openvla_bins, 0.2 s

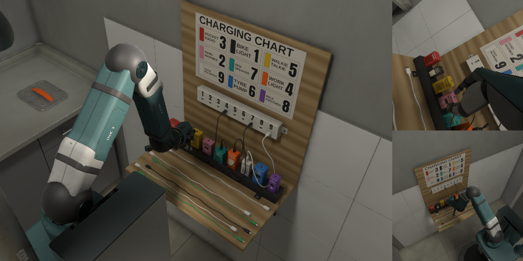R -19 44 1434, 37 53 76, 22 -85 48, 14, tips 15 26 125, 15 67 126, 6 43 74. Base. Camera 1989, 0 -74 -67

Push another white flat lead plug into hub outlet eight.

123 129 137 132 125 139 15 128 132 128 128 123 128 128 128 128 128 128 128
